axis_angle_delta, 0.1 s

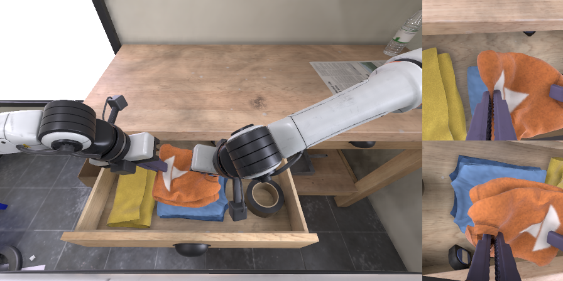R 381 12 157, 38 27 -89, 0 96 29, 8. L 389 139 157, 26 -26 -93, -1 -96 27, 5. Base. Head 0 52. Camera 145 0 589, 62 0 -79, 0 -100 0

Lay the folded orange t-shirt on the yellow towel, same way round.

right position: 0.0 0.0 -1.7; rotation: 0.88 -0.48 0.03 0.1; gripper: 0.7
left position: -0.1 0.0 -1.7; gripper: 0.0
base: 0.0 0.0 0.0
